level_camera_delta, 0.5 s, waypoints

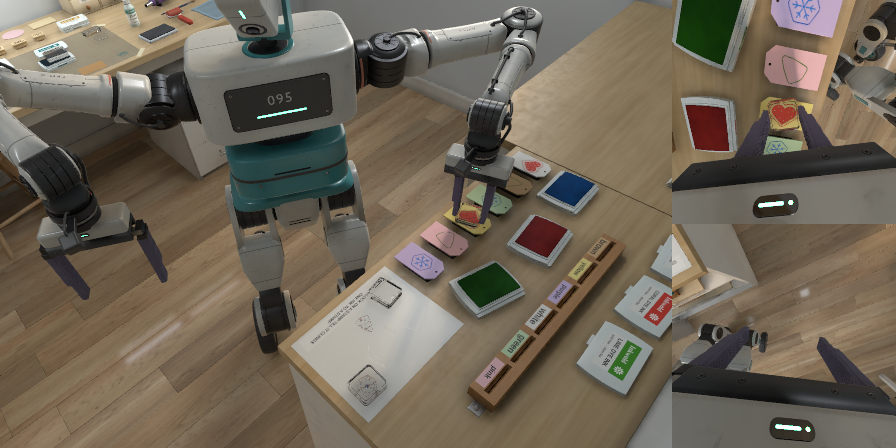R -435 668 515, 0 100 0, -98 0 -22, 128. L 244 795 763, 0 100 0, -88 0 47, 51. Base. Camera 834, -6 73 69, 100 8 0

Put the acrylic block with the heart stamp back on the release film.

R500500500 L453475419500506500489 B500500500
